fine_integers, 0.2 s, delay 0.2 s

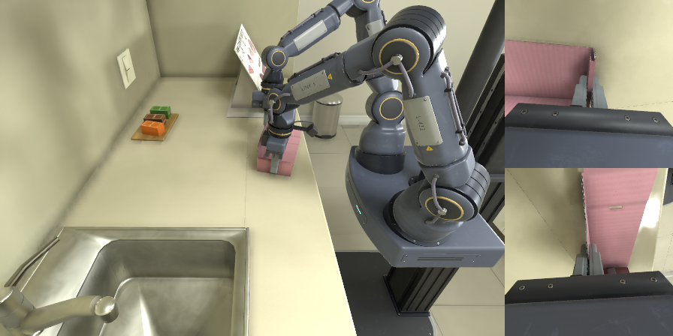R 443 -168 69, 6 25 -97, -97 26 0, 1. L 427 -22 23, 7 -1 -100, 26 97 1, 6. Base. Camera 489 679 555, 0 -80 -61, -100 -1 0
44273,-16807,6883,-17835,23217,2370,132,42727,-2218,2267,3957,30437,17,612,0,0,0

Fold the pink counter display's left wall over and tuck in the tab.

44234,-16806,6608,-17821,23202,2408,0,42590,-2263,968,3986,30479,-104,344,6,6,-3
